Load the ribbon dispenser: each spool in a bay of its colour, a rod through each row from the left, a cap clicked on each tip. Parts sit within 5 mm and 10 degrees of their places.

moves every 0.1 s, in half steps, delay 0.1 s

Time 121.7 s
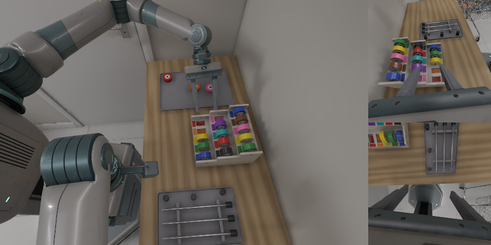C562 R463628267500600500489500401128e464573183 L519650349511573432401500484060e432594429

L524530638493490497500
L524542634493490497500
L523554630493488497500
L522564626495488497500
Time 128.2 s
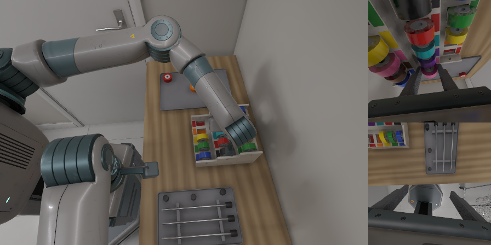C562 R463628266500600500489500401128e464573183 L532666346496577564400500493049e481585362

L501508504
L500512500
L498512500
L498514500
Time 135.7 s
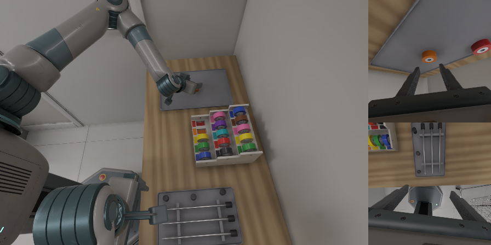C562 R467628250500600500489500401128e468572166 L508677402541565564416501554060e431592416

hold
hold
hold
hold
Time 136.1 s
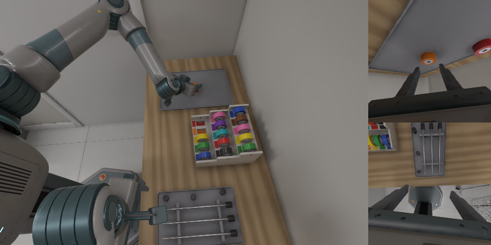C562 R467628250500600500489500401128e468572166 L508678403542564564416500555060e432592416

hold
L500496498
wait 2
L500510500
L500524500
L498534502
L498536500
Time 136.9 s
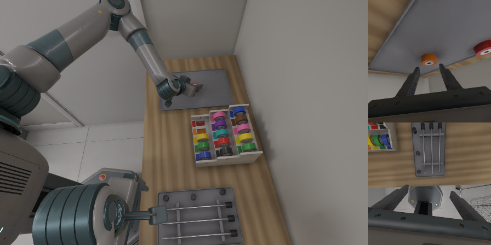C562 R467628250500600500489500401128e468572166 L509681403542564564416500555060e433593415

L498534500
L498530498500500498500
L498520498
hold
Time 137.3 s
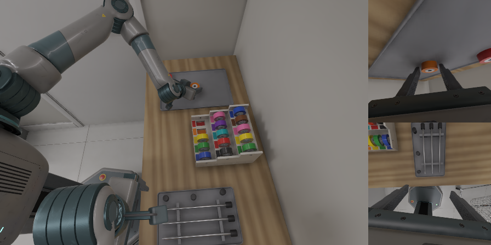C562 R467628250500600500489500401128e468572166 L509686403542564564416500555060e435595414

hold
L498498498
L498498498500500500486
hold
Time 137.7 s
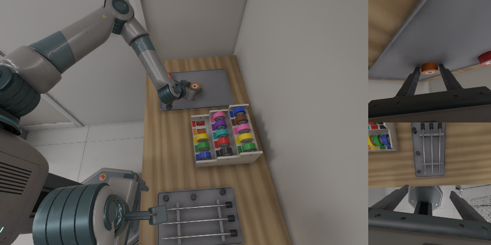C562 R467628250500600500489500401128e468572166 L509687403542564564416500555048e435596414

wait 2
L497494496498500500496
L498474490492498502500
L500450482482494504500
L500436471471490508500
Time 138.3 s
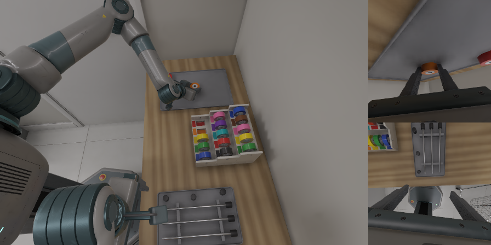C562 R467628250500600500489500401128e468572166 L509685402542566563416501554049e433594415

L500436461463488510500
L502440449457486511500
L504444438455486511500
L504448430453484512500
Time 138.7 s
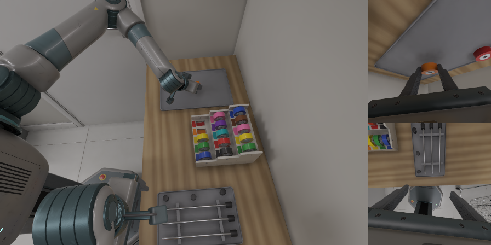C562 R467628250500600500489500401128e468572166 L509676396534579551412507548048e429589417

L504450422453484512500e505472497
L505454415453486512500e513474493
L504456411453486512500e516474490
L505460407453486512500
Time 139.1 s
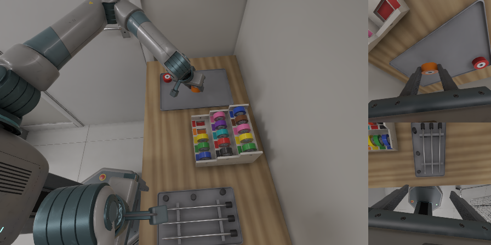C562 R467628250500600500489500401128e468572166 L510668385525592532408512538048e430585416

L505464405453484512500
L505468405453484512500
L504472403453484512500
L504478403453484512500
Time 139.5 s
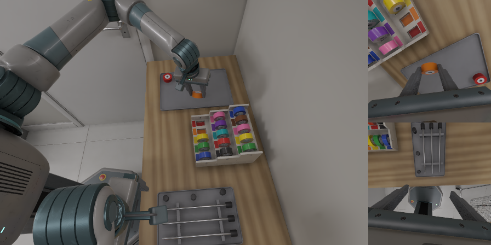C562 R467628250500600500489500401128e468573166 L511663370517598509405514527048e433583415

L504482403453484510500
L505490405453486510500
L506496409453486510500
L505502413453486512500e513510493
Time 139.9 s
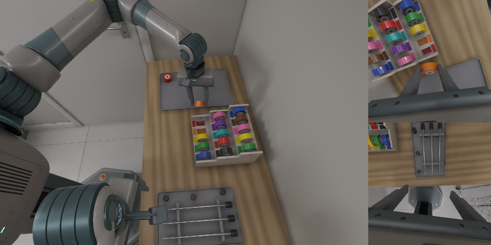C562 R467628250500600500489500401128e468573166 L512661355511598485402513515048e436585413

L504508420453484512500
L503514428453484512500
L503520434453484512500
L501528445453484512500
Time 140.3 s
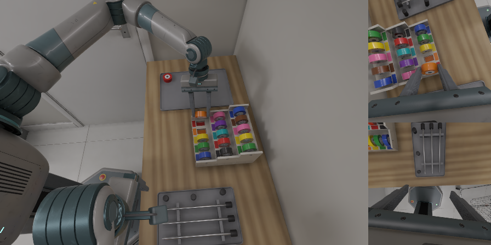C562 R467628250500600500489500401128e468572166 L513663342506592462400508504048e437587413

L501536455455484509500
L499544467461486508500
L502546479469488506500
L500536488478492504500
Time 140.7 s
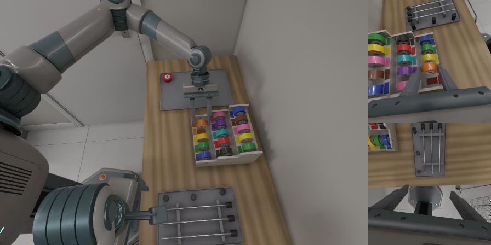C562 R467628250500600500489500401128e468572166 L513669335505581441400502495048e436594413

hold
hold
hold
hold
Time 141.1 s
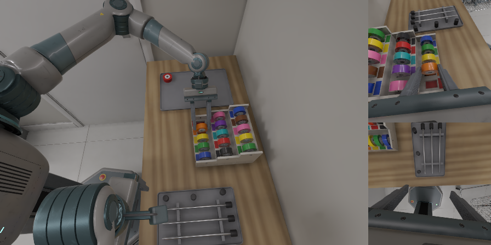C562 R467628250500600500489500401128e468572166 L513673334505576436400500492048e436596413

hold
L500502498502502500500
L500506498
L500510498
L498512498
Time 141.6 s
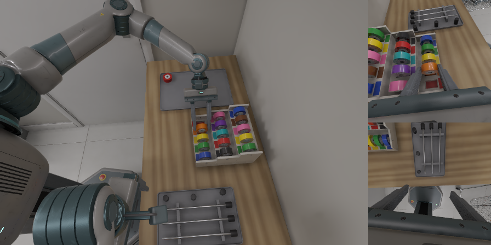C562 R467628250500600500489500401128e468572166 L514674334505577436400500493048e437596413

L498514498
L498514498
L498512498
L498508498
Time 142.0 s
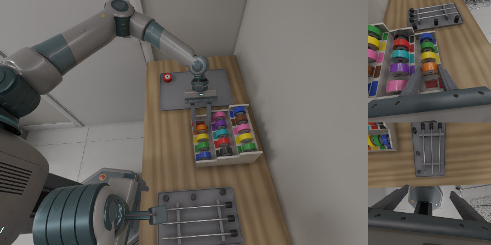C562 R467628250500600500489500401128e468572166 L514676334505577436400500493048e437597412

hold
hold
hold
L498496498500502498510
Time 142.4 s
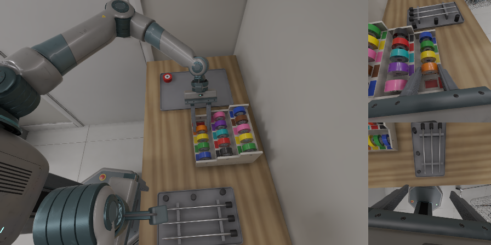C562 R467628250500600500489500401128e468572166 L514677334505577436400500493048e437598412

L498496498500502498506
hold
L497470505500498500500
L494430511500494500500e484472511
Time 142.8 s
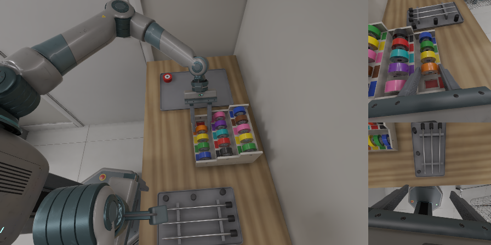C562 R467628250500600500489500401128e468572166 L513676334505577436400500493054e437598412

L488402523500482498500e457458527
L482396532499470496500
L476410544497458496500
L474422550497452496500
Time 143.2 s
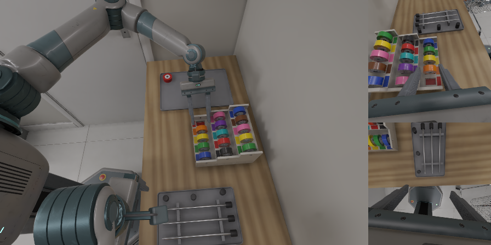C562 R467628250500600500489500401128e468572166 L512662339514576437402502480054e427591418

L469438559497450496500
L465450567497450495500
L460462574497450495500
L457470580497450495500
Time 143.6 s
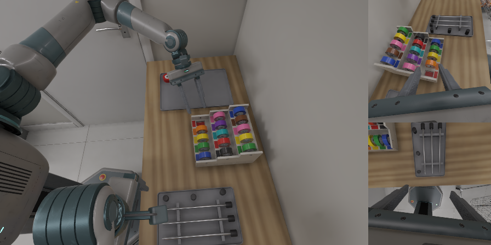C562 R467628250500600500489500401128e468573166 L507653350533575443411504454054e408590425

L454480585497450495500
L453490589497450496500
L452500592497450496500
L450506594497450495500
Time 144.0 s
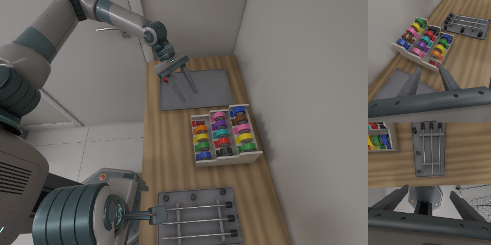C562 R467628250500600500489500401128e468573166 L500651364550573453428505431054e388590428

L449514598497450495500e385502497
L447518599497450495500e391502494
L447524599497450496500e400504490
L447530599497450496500e407502486
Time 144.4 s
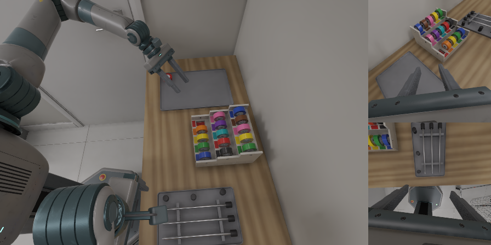C562 R467628250500600500489500401128e468573166 L492654380563571467450505414054e370590427

L447534597499450496500e415506485
L448536596499450494500e419516482
L450540592499450494500
L453542589497450495500
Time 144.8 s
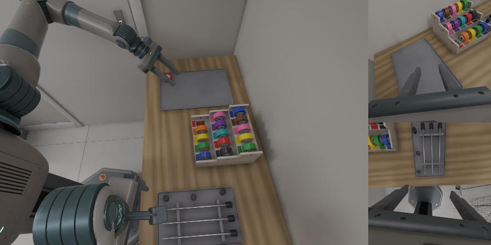C562 R467628250500600500489500401128e468573166 L484660396571569485475505403054e356592425

L456544583497450495500
L457542578497450495500
L460542572499450496500e449590472
L462542565499448496500e459598470
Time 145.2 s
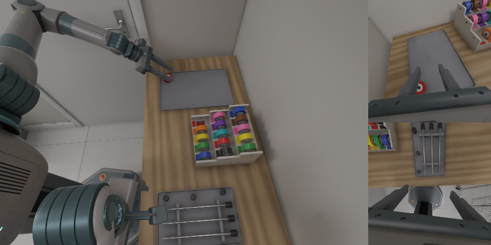C562 R467628250500600500489500401128e468573166 L478667409574567504502503400054e346602421

L469540557497448496500e471602469
L473536548497448495500
L478534539497452495500
L482534530499454496500
